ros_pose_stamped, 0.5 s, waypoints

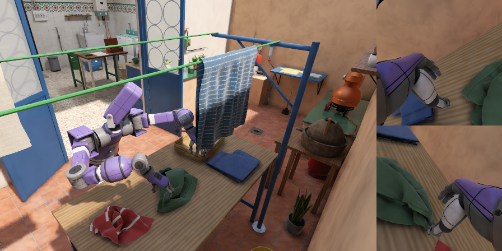R 631 -60 119, 0 0 -100, 85 53 0, 71, tips 15 4 124, 21 91 125, 4 88 125, -12 90 122. L 613 242 192, 0 0 -100, -99 -11 0, 60, tips 15 -9 124, 21 -84 125, 4 -84 125, -13 -85 122. Base. Camera 1250 -602 995, -56 66 -50, 75 66 4
right_pose: {position: {x: 0.6312, y: -0.0595, z: 0.1185}, orientation: {x: 0.484, y: 0.875, z: -0.001, w: 0.001}}
right_gripper: {position: 0.0712}
right_thumb: {thumb_x: 0.0153, thumb_y: 0.0037, thumb_z: 0.1245}
right_index: {index_x: 0.0208, index_y: 0.0914, index_z: 0.1255}
right_middle: {middle_x: 0.0041, middle_y: 0.0885, middle_z: 0.1253}
right_ring: {ring_x: -0.0124, ring_y: 0.0904, ring_z: 0.1216}
left_pose: {position: {x: 0.6133, y: 0.2420, z: 0.1921}, orientation: {x: 0.746, y: -0.666, z: 0.000, w: 0.002}}
left_gripper: {position: 0.0597}
left_thumb: {thumb_x: 0.0151, thumb_y: -0.0092, thumb_z: 0.1237}
left_index: {index_x: 0.0211, index_y: -0.0836, index_z: 0.1250}
left_middle: {middle_x: 0.0039, middle_y: -0.0842, middle_z: 0.1251}
left_ring: {ring_x: -0.0127, ring_y: -0.0851, ring_z: 0.1219}
base: {forward: 0.0000, left: 0.0000, turn_left: 0.000}

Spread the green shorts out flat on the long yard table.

right_pose: {position: {x: 0.6404, y: -0.0528, z: 0.0799}, orientation: {x: 0.482, y: 0.876, z: -0.001, w: 0.001}}
right_gripper: {position: 0.0432}
right_thumb: {thumb_x: 0.0158, thumb_y: 0.0257, thumb_z: 0.1230}
right_index: {index_x: 0.0207, index_y: 0.0737, index_z: 0.1250}
right_middle: {middle_x: 0.0041, middle_y: 0.0782, middle_z: 0.1253}
right_ring: {ring_x: -0.0124, ring_y: 0.0783, ring_z: 0.1217}
left_pose: {position: {x: 0.6133, y: 0.2421, z: 0.1923}, orientation: {x: 0.746, y: -0.666, z: 0.000, w: 0.002}}
left_thumb: {thumb_x: 0.0151, thumb_y: -0.0090, thumb_z: 0.1237}
left_index: {index_x: 0.0211, index_y: -0.0834, index_z: 0.1250}
left_middle: {middle_x: 0.0040, middle_y: -0.0837, middle_z: 0.1251}
left_ring: {ring_x: -0.0127, ring_y: -0.0853, ring_z: 0.1219}
